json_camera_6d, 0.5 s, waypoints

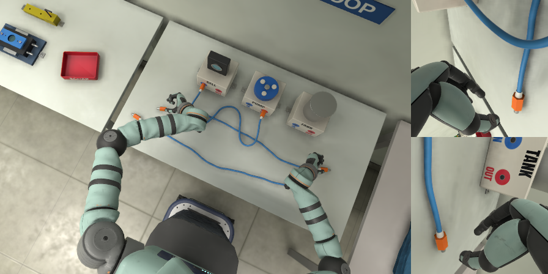R 442 108 1154, 75 28 60, 10 -94 32, 17, tips 13 19 104, 13 60 105, 6 37 62. L -146 -127 1193, -77 10 63, -13 94 -32, 18, tips 13 -18 104, 13 -60 106, 6 -36 62. Base. Camera 1214, 0 -18 -98
{"right": {"position": [0.442, 0.108, 1.154], "rotation": [-0.652, 0.180, 0.737, 0.101, -0.942, 0.320], "gripper": 0.017, "thumb": [0.013, 0.019, 0.104], "index": [0.013, 0.060, 0.105], "middle": [0.006, 0.037, 0.062]}, "left": {"position": [-0.146, -0.127, 1.193], "rotation": [0.625, 0.330, 0.708, -0.134, 0.938, -0.319], "gripper": 0.018, "thumb": [0.013, -0.018, 0.104], "index": [0.013, -0.060, 0.106], "middle": [0.006, -0.036, 0.062]}, "base": [0.000, 0.000, 0.000]}

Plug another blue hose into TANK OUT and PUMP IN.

{"right": {"position": [0.453, 0.117, 1.156], "rotation": [-0.650, 0.147, 0.746, 0.156, -0.935, 0.320], "gripper": 0.017, "thumb": [0.013, 0.019, 0.104], "index": [0.013, 0.060, 0.105], "middle": [0.005, 0.037, 0.062]}, "left": {"position": [-0.152, -0.125, 1.196], "rotation": [0.637, 0.282, 0.717, -0.057, 0.945, -0.321], "gripper": 0.018, "thumb": [0.013, -0.018, 0.104], "index": [0.013, -0.061, 0.106], "middle": [0.005, -0.036, 0.062]}, "base": [0.000, 0.000, 0.000]}
